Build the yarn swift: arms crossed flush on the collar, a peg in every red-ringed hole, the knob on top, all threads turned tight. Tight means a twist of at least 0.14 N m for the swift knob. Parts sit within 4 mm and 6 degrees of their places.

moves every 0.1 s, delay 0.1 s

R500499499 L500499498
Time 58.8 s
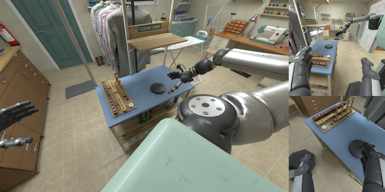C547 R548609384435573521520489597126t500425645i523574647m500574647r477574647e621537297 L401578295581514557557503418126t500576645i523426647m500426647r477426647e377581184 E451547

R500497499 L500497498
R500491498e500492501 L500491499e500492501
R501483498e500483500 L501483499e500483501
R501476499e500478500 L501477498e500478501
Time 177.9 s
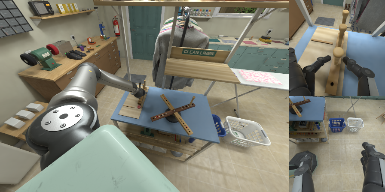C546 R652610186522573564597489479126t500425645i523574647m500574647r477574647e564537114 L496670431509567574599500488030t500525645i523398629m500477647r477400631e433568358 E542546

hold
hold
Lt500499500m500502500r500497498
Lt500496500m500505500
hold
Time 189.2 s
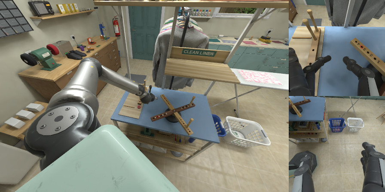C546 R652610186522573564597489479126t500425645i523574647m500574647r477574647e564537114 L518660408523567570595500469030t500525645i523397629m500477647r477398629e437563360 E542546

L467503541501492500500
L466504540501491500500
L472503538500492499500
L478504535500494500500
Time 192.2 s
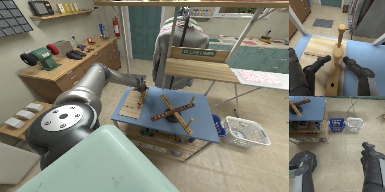C546 R651610186522573564597489479126t500425645i523574647m500574647r477574647e564537114 L501669447511567574599500486030t500525645i523397629m500477647r477398629e444570361 E542546

Lt500497500m500504500
Lt500495500m500505500
Lm500505500
Lt500495500m500506500
Lt500495500m500506500
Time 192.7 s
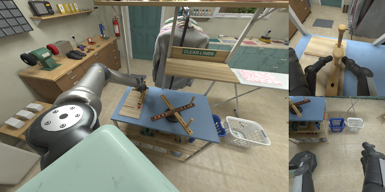C546 R652610186522573564597489479126t500425645i523574647m500574647r477574647e564537114 L501669447510567574599500486022t500521645i523397629m500482647r477398629e444570361 E542546

Lm500506500
Lt500495500m500506500
Lt500495500m500506500
Lt500500501m500502499
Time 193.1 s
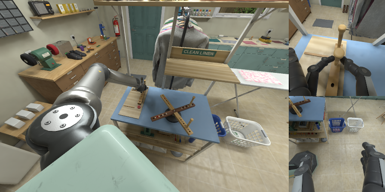C546 R652610186522573564597489479126t500425645i523574647m500574647r477574647e564537114 L501669448510567574599500486012t500517645i523397629m500487647r477398629e444570361 E542546

Lt500495498i500501501m500510495r500502502
Lt500489495i500504504m500519490r500506505
L499500500t500484492i500508507m500524487
L499496500t500485493m500523489r500506505
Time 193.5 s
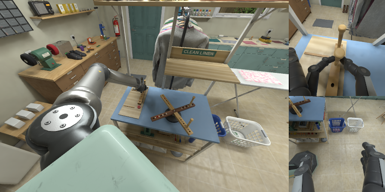C546 R652610186522573564597489479126t500425645i523574647m500574647r477574647e564537114 L501669448510567574599500486009t500516645i523399631m500489646r477401632e444570361 E542546

L499490499i500507505r500506505
L499484499i500507505r500506505
L500480499m500524488r500507505
L499480499i500507504
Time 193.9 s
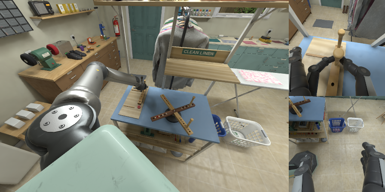C546 R651610186522573564597489479126t500425645i523574647m500574647r477574647e564537114 L501665448510567574599500486008t500515644i523408638m500489646r477407637e442568361 E542546

L499482499
L499488499i500506503r500503502
L499494500i500506503r500503502
Li500506503
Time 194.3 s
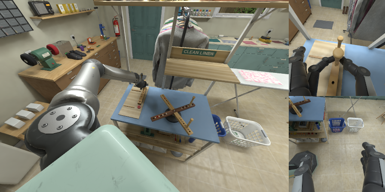C546 R652610186522573564597489479126t500425645i523574647m500574647r477574647e564537114 L501658448510567574599500486008t500515644i523415642m500489646r477412640e439565360 E542546

L500499500i500506503r500501500
hold
L501498493i500503501r500501500
L505497482500502500500r500504502
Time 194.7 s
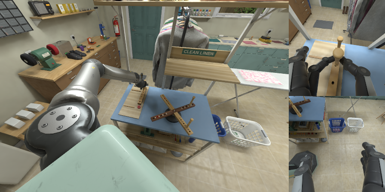C546 R652610186522573564597489479126t500425645i523574647m500574647r477574647e564537114 L501658447510567574599500486008t500515644i523421645m500489646r477414641e439565360 E542546

L509495469500503500500
L512493459500504500500r500505502e489493497
L515492452500505500500
L515492450500505501500r500503501
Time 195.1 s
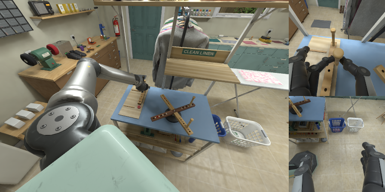C546 R652610186522573564597489479126t500425645i523574647m500574647r477574647e564537114 L506656433514567573598500480008t500515644i523423645m500489646r477419644e435562359 E542546

L516492450500506501500r500503501
L515492450500506500500
L515492450500505500500
L515493450500505501500
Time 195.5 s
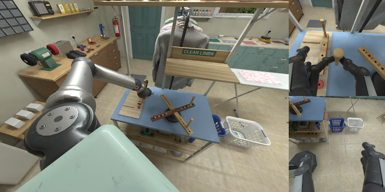C546 R652610186522573564597489479126t500425645i523574647m500574647r477574647e564537114 L513652411520566572596501472008t500515644i523423645m500489646r477422645e430561358 E542546

L516493450500506501500e508499504
L516492450500506500500e512499504
L515492451500505500500
L515493450499505501500
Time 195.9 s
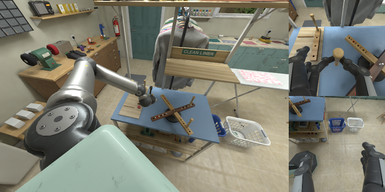C546 R652610186522573564597489479126t500425645i523574647m500574647r477574647e564537114 L520649389526566570593502464008t500515644i523423645m500489646r477422645e433561359 E542546

L515495453500505501500
L513500460500504501500
L511506470500502500500
L508510480e539517503
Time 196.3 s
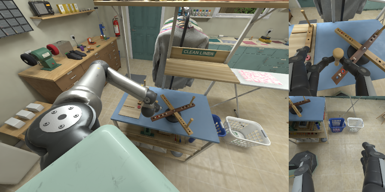C546 R652610186522573564597489479126t500425645i523574647m500574647r477574647e564537114 L526648369530567568590503457008t500515644i523423645m500489646r477422645e446567362 E542546

L504510488500500500500e530508501
hold
L498501500
hold
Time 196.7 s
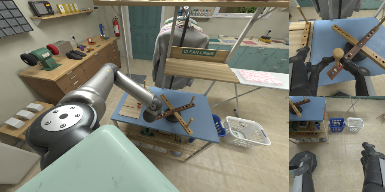C546 R651610186522573564597489479126t500425645i523574647m500574647r477574647e563537114 L528651365531567568590502457008t500515644i523423645m500489646r477422645e457571363 E542546

hold
hold
hold
hold
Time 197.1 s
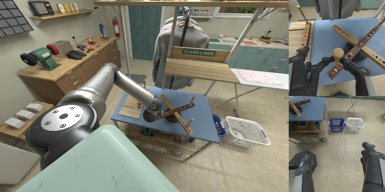C546 R652610186522573564597489479126t500425645i523574647m500574647r477574647e564537114 L528651365530567568590503457008t500515644i523423645m500489646r477422645e458571363 E542546

hold
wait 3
L498500500
hold
hold
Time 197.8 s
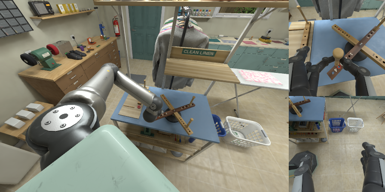C546 R652610186522573564597489479126t500425645i523574647m500574647r477574647e564537114 L528651365530567568590503457008t500515644i523423645m500489646r477422645e457571363 E542546

hold
L501501495e519492503
L503502493e537482502
L504502493e543478501
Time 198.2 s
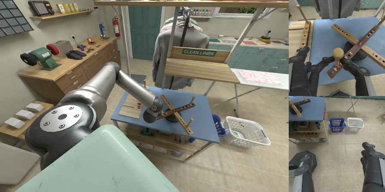C546 R652610186522573564597489479126t500425645i523574647m500574647r477574647e564537114 L529652363531567568590502457008t500515644i523423645m500489646r477422645e461570363 E542546

L502502495e538477499
L500501498e526481498
L498501500e513489498
L497503501
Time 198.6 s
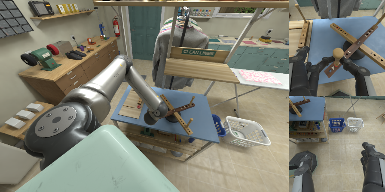C546 R651610186522573564597489479126t500425645i523574647m500574647r477574647e563537114 L530653362531566568590502457008t500515644i523423645m500489646r477422645e475560363 E542546

L498505500
L498507500
L499508499
L499508499
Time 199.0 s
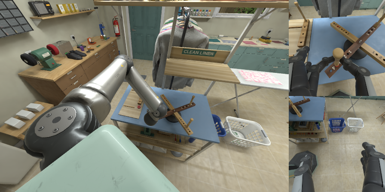C546 R652610186522573564597489479126t500425645i523574647m500574647r477574647e564537114 L530655362530567568590503457008t500515644i523423645m500489646r477422645e476560363 E542546

L499507499500500500500
L498504500
hold
hold
